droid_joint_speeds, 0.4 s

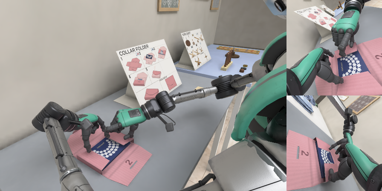R joints 53 28 -71 107 20 -36 20, 499 108 861, 44 27 -86, 40 80 45, 38, tips 15 11 113, 15 83 114, 6 44 74, -10 41 66, -22 39 60. L joints 53 35 -37 75 91 -77 -56, 561 150 857, -5 -18 -98, -25 95 -17, 58, tips 16 3 125, 15 -96 125, 7 -44 74, -10 -40 66, -22 -39 60. Torso joints 235. Base. Camera 134 457 1289, 51 -73 -46, -81 -58 1

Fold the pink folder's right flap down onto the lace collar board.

[-0.02, 0.00, 0.03, 0.07, -0.01, -0.09, 0.05, 0.60, 0.000, 0.000, 0.000, 0.000, 0.000, 0.000, 0.000, 0.000, 0.000, 0.000, 0.000, 0.000, 0.000, 0.000, 0.000, 0.23, -0.15, -0.18, -0.23, -0.06, -0.37, -0.31, 0.41, -0.003, 0.000, -0.003, 0.000, 0.000, 0.000, 0.000, 0.000, 0.000, 0.000, 0.000, 0.000, 0.000, 0.000, 0.000, 0.000, 0.000, 0.000, 0.000]
